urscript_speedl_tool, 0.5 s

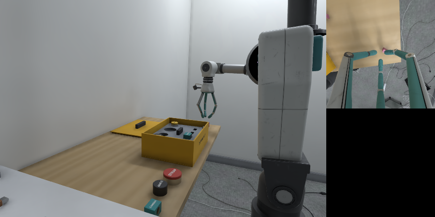R 268 270 1189, 0 100 -1, 89 0 46, 27, tips 0 -20 199, 17 10 199, -17 10 200. Base. Camera 343, 0 19 98, 100 -2 0

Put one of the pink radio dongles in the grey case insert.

speedl(in_tool([0.008, 0.012, 0.013, 0.00, 0.00, 0.00]), a=5)
rq_move(216)
set_thumb([0.000, 0.000, 0.000])
set_index([0.000, 0.000, 0.000])
set_middle([0.000, 0.000, 0.000])
set_base([0.000, 0.000, 0.000])
